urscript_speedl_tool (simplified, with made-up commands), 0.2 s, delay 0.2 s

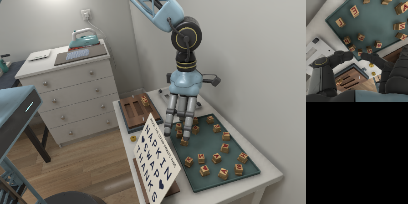R 70 429 528, -2 100 -2, -38 -3 -93, 19, tips 0 -22 158, 30 125 157, 0 20 160, -30 123 158. Base. Camera 502, -7 57 82, 99 12 0

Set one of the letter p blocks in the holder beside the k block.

speedl(in_tool([0.037, 0.000, 0.056, 0.02, 0.00, 0.41]), a=5)
rq_move(224)
set_thumb([0.000, 0.000, 0.000])
set_index([0.000, 0.000, 0.000])
set_middle([0.000, 0.000, 0.000])
set_ring([0.000, 0.000, 0.000])
set_base([0.000, 0.000, 0.00])
